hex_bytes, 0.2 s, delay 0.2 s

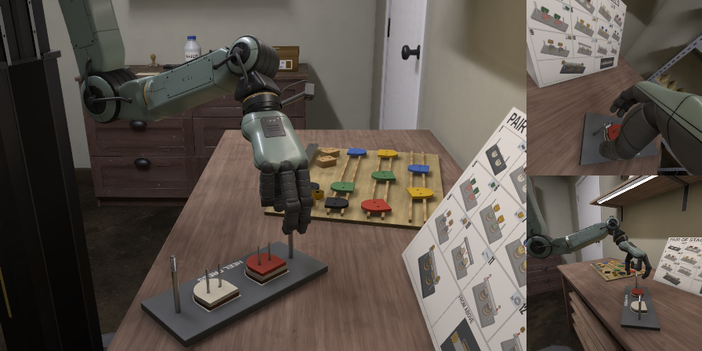R 30 351 763, 0 100 -1, 25 -1 -97, 65, tips 19 14 149, 31 98 150, 9 98 150, -13 48 79. Base. Camera 452, -1 35 94, 100 2 0

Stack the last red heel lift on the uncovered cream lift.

94C7797E17F97EA6376E7800800800800800800800800800800800800800800800
